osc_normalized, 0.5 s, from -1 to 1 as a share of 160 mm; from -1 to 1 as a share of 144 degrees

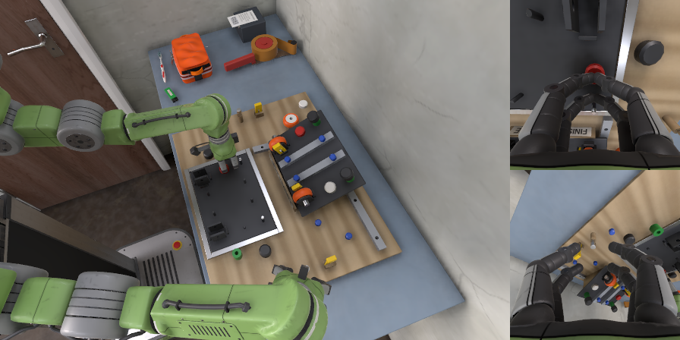R 536 -325 177, 21 23 -95, -74 67 0, 40, tips 18 -28 146, 18 28 146, -18 28 146, -18 -28 147. L 494 102 52, 1 0 -100, 2 100 0, 0, tips 19 3 144, 18 -6 144, -18 -6 146, -18 4 145. Base. Camera 464 -399 856, 11 48 -87, 93 -35 -8

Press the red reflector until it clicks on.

[-0.008, -0.001, 0.004, 0.000, 0.000, 0.000, 0.37, 0.000, 0.000, 0.000, 0.000, 0.000, 0.000, 0.000, 0.000, 0.000, 0.000, 0.000, 0.000, -0.010, 0.001, -0.094, 0.000, 0.000, 0.000, 0.96, 0.000, 0.099, 0.058, 0.000, -0.132, 0.079, 0.000, -0.139, 0.088, 0.000, 0.135, 0.087, 0.000, 0.000, 0.000]
